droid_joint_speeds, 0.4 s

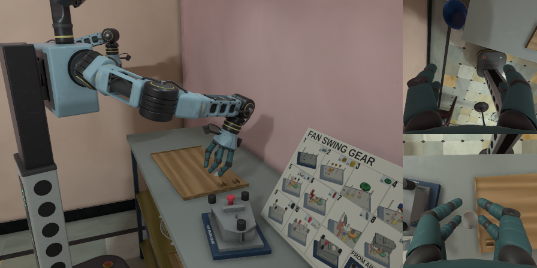R joints 42 74 -53 86 89 -102 -66, 358 -452 110, -41 12 -91, 27 96 0, 25, tips 19 -20 131, 19 21 131, -19 23 131, -19 -23 132. L joints 114 89 -95 129 -78 104 -48, 342 334 297, 0 0 -100, 0 -100 0, 112, tips 19 66 131, 19 -66 131, -19 -66 131, -19 66 131. Torso joints 742. Base. Camera -240 -1246 555, 54 78 -31, 82 -57 -1

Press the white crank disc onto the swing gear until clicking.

[-0.34, 0.58, -0.04, -0.41, 0.89, 0.47, 0.57, 0.77, 0.000, 0.000, 0.000, 0.000, 0.000, 0.000, 0.000, -0.005, 0.000, 0.000, 0.003, -0.001, 0.00, 0.00, 0.00, 0.00, 0.00, 0.00, 0.00, 0.00, 0.000, 0.000, 0.000, 0.000, 0.000, 0.000, 0.000, 0.000, 0.000, 0.000, 0.000, 0.000, 0.000, 0.000, 0.000, 0.000]
